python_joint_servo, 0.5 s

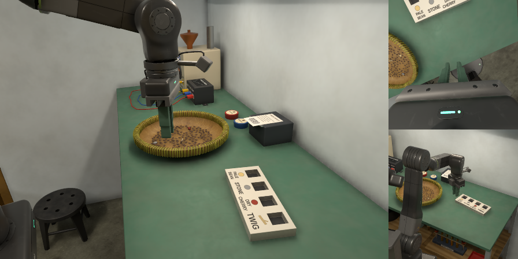R joints 9 23 84 0 73 27, 498 -135 214, -1 -1 -100, -58 -81 1, 17. Torso joints 417. Camera 295 -656 467, 42 81 -42, 88 -48 -5
arm.servo_j([0.151, 0.409, 1.462, -0.008, 1.277, 0.476])
arm.gripper.move(0.017)
torso.move(0.417)

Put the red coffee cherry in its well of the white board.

arm.servo_j([-0.094, 0.558, 1.357, -0.001, 1.226, 1.172])
